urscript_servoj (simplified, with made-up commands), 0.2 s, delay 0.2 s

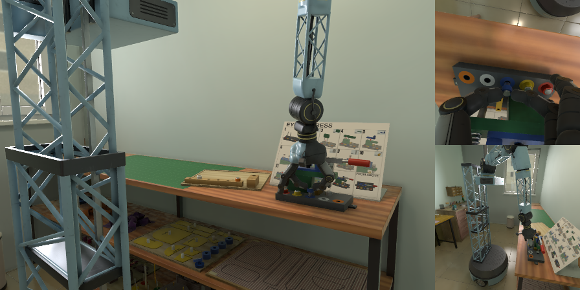R joints 47 78 11 101 -7 -8 -138, 574 -318 55, 26 4 -97, -17 99 -1, 14, tips 0 -21 158, 30 94 176, 0 16 160, -30 95 177. Torso joints 893. Base. Camera -396 -732 332, 76 64 -12, 65 -76 -1
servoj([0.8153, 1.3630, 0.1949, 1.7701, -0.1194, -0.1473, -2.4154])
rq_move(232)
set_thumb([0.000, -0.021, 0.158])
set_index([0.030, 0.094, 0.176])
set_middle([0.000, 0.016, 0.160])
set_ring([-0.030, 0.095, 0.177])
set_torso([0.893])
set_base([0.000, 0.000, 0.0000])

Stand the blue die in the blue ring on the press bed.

servoj([0.8148, 1.3797, 0.1938, 1.7553, -0.1247, -0.1469, -2.4137])
rq_move(255)
set_thumb([0.000, -0.014, 0.155])
set_index([0.030, 0.095, 0.176])
set_middle([0.000, 0.006, 0.155])
set_base([0.000, 0.000, 0.0002])
